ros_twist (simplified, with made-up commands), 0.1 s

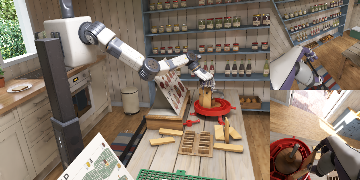R 572 -592 217, 14 1 -99, 6 -100 0, 27, tips 15 17 124, 15 74 125, 7 45 63, -11 43 56, -22 42 51. L 520 316 421, 20 -46 -86, -97 -20 -12, 53, tips 15 -13 124, 24 -81 126, 7 -81 125, -10 -40 66, -21 -39 60. Base. Camera -675 -1285 744, 64 69 -34, 71 -70 -11

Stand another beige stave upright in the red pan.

right_twist: {linear: {x: -0.013, y: 0.002, z: -0.024}, angular: {x: 0.00, y: 0.00, z: 0.00}}
right_gripper: {position: 0.012}
right_thumb: {thumb_x: 0.000, thumb_y: 0.000, thumb_z: 0.000}
right_index: {index_x: 0.000, index_y: 0.000, index_z: 0.000}
right_middle: {middle_x: 0.000, middle_y: 0.000, middle_z: 0.000}
right_ring: {ring_x: 0.000, ring_y: 0.000, ring_z: 0.000}
right_little: {little_x: 0.000, little_y: 0.000, little_z: 0.000}
left_twist: {linear: {x: 0.000, y: 0.000, z: 0.000}, angular: {x: 0.00, y: 0.00, z: 0.00}}
left_gripper: {position: 0.053}
left_thumb: {thumb_x: 0.000, thumb_y: 0.000, thumb_z: 0.000}
left_index: {index_x: 0.000, index_y: 0.000, index_z: 0.000}
left_middle: {middle_x: 0.000, middle_y: 0.000, middle_z: 0.000}
left_ring: {ring_x: 0.000, ring_y: 0.000, ring_z: 0.000}
left_little: {little_x: 0.000, little_y: 0.000, little_z: 0.000}
cmd_vel: {linear: {x: 0.000, y: 0.000}, angular: {z: 0.00}}
